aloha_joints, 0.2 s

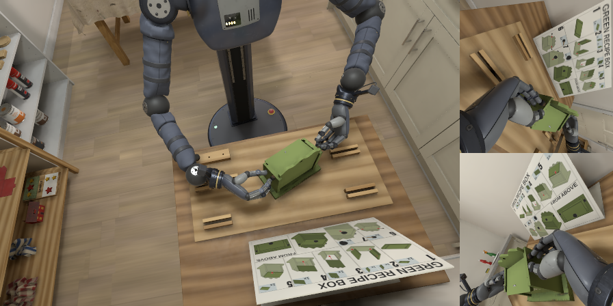R joints 24 26 -30 77 116 -44 12, 576 -56 938, -17 99 -1, 97 16 -18, 15, tips 15 31 124, 21 60 125, 4 62 125, -13 63 122, -28 65 110. L joints 7 51 -29 117 50 -32 122, 512 149 946, 35 -93 -9, -65 -31 70, 14, tips 15 -31 124, 21 -59 124, 4 -62 125, -12 -62 121, -28 -65 109. Torso joints 738. Camera 816 -138 1685, -43 -1 -90, 24 96 -12
[0.123, 0.891, -0.505, 2.034, 0.873, -0.557, 2.133, 0.15, 0.015, -0.031, 0.124, 0.021, -0.059, 0.124, 0.004, -0.062, 0.125, -0.012, -0.062, 0.121, -0.028, -0.065, 0.109, 0.423, 0.448, -0.518, 1.337, 2.024, -0.762, 0.204, 0.15, 0.015, 0.031, 0.124, 0.021, 0.060, 0.125, 0.004, 0.062, 0.125, -0.013, 0.063, 0.122, -0.028, 0.065, 0.110, 0.738]

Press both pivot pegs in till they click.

[0.142, 0.870, -0.522, 2.031, 0.875, -0.562, 2.124, 0.19, 0.015, -0.031, 0.124, 0.021, -0.067, 0.127, 0.004, -0.062, 0.125, -0.012, -0.062, 0.121, -0.028, -0.065, 0.109, 0.426, 0.435, -0.535, 1.344, 2.016, -0.766, 0.206, 0.17, 0.015, 0.032, 0.124, 0.021, 0.065, 0.127, 0.004, 0.061, 0.125, -0.013, 0.063, 0.122, -0.028, 0.065, 0.109, 0.738]
